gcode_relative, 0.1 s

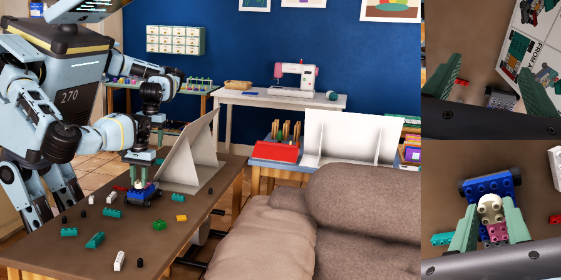R 395 -83 83, 0 0 -100, -100 0 0, 30. L 330 147 158, 0 0 -100, 100 1 0, 70. Base. Camera 1056 -1364 655, -29 92 -28, 95 31 4

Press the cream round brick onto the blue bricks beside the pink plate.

T1 G91 G1 X0.0 Y0.0 Z0.0 A0.0 B0.0 C0.0 S20.0
